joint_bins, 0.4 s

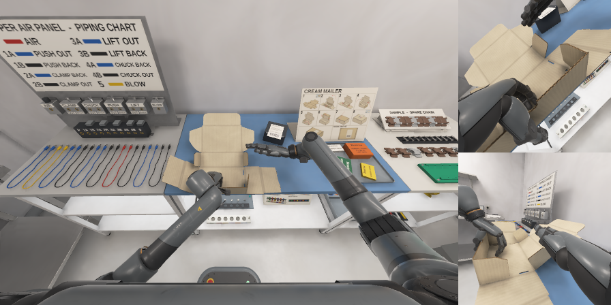R joints 24 38 -18 79 106 -69 -40, 560 -148 945, -26 60 -76, 62 71 35, 28, tips 58 103 74, 33 143 96, 6 153 101, -22 145 97. L joints 2 18 -42 112 -3 -74 39, 460 55 880, -9 -3 -100, -98 16 9, 49, tips 17 -10 124, 26 -75 124, 6 -75 123, -15 -79 121. Torso joints 763. Base. Head 0 49. Camera 125 0 1516, 66 0 -75, 0 -100 0

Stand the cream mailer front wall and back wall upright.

127 128 128 130 128 128 129 75 128 128 128 128 128 128 128 128 128 128 128 128 128 128 128 128 128 128 128 46 129 115 126 128 136 127 128 131 126 129 130 128 128 128 128 128 128 128
